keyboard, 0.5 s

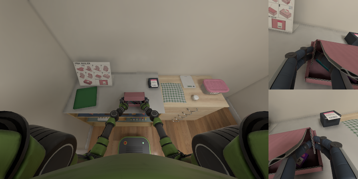R 104 849 429, 3 41 91, 100 6 -6, 0, tips 0 -7 145, 12 7 146, -12 9 146. L -104 849 429, -3 41 91, 100 -6 6, 0, tips 0 8 145, 12 -6 146, -12 -8 147. Base. Head 0 57. Camera 1824, 0 84 54, 100 0 0

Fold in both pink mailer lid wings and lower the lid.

R> z18 thumb 0 -14 2 index 0 15 1 middle 0 17 2 L> z18 thumb 0 14 2 index 0 -15 2 middle 0 -17 2
